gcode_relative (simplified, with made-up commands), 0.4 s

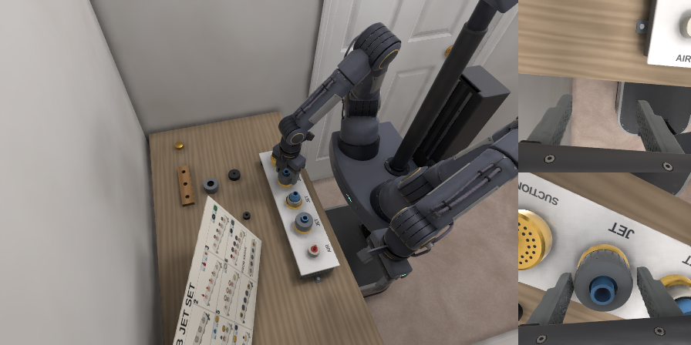R 380 -57 918, 0 0 -100, -48 88 0, 66. L 281 358 1007, 8 0 -100, 0 -100 0, 66. Base. Camera 648 570 1812, -16 -59 -79, -97 25 0

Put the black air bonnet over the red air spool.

T1 G91 G1 X-0.2 Y-0.2 Z4.6 A0.0 B0.0 C4.5 S65.9
